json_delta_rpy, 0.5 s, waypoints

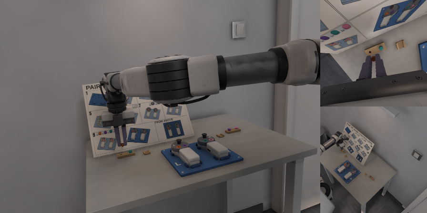R 711 422 59, 0 0 -100, -18 -98 0, 11. Base. Camera -54 492 361, 93 -28 -23, -31 -95 -9

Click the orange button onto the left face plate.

{"arm": {"position": {"x": -75.0, "y": -133.1, "z": 25.1}, "rotation": {"roll": -0.1, "pitch": 0.4, "yaw": -3.5}, "grip": 0.00}, "base": {"forward": -0.1, "left": -0.1, "turn_left": 0.0}}
